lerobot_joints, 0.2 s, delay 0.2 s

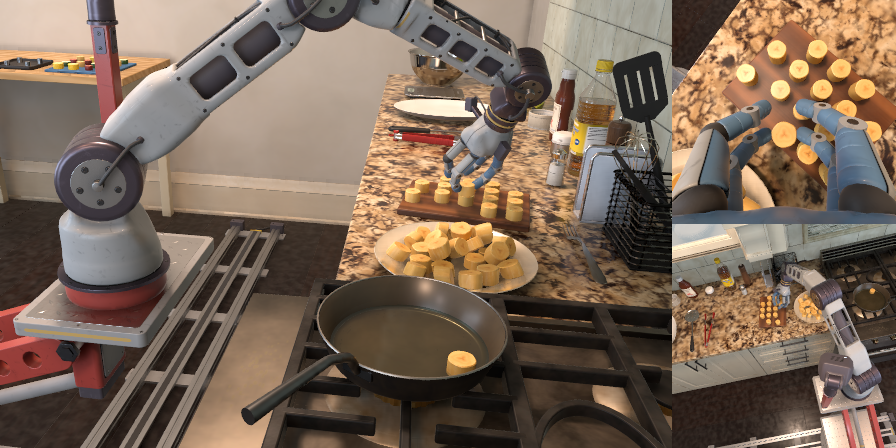R joints -19 46 70 30 75 -26, 865 325 999, -29 41 -86, 82 57 0, 26, tips 18 -21 147, 18 21 146, -18 22 147, -18 -22 147. Torso joints 397. Base. Camera 742 -868 1398, -10 91 -40, 99 12 3
{"j1.pos": -18.8, "j2.pos": 45.7, "j3.pos": 70.3, "j4.pos": 30.0, "j5.pos": 75.2, "j6.pos": -26.5, "grip.pos": 20, "thumb_x.pos": 18.4, "thumb_y.pos": -20.8, "thumb_z.pos": 146.6, "index_x.pos": 18.4, "index_y.pos": 20.8, "index_z.pos": 146.3, "middle_x.pos": -18.4, "middle_y.pos": 21.9, "middle_z.pos": 146.9, "ring_x.pos": -18.4, "ring_y.pos": -22.0, "ring_z.pos": 146.9, "t1.pos": 397.2, "forward.pos": 0.0, "left.pos": 0.0, "turn_left.pos": 0.0}

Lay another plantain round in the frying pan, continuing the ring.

{"j1.pos": -17.2, "j2.pos": 43.4, "j3.pos": 71.8, "j4.pos": 29.5, "j5.pos": 76.4, "j6.pos": -27.2, "grip.pos": 21, "thumb_x.pos": 18.4, "thumb_y.pos": -20.6, "thumb_z.pos": 146.7, "index_x.pos": 18.4, "index_y.pos": 21.1, "index_z.pos": 146.4, "middle_x.pos": -18.4, "middle_y.pos": 19.1, "middle_z.pos": 146.3, "ring_x.pos": -18.4, "ring_y.pos": -19.2, "ring_z.pos": 146.1, "t1.pos": 397.2, "forward.pos": 0.0, "left.pos": 0.0, "turn_left.pos": 0.0}
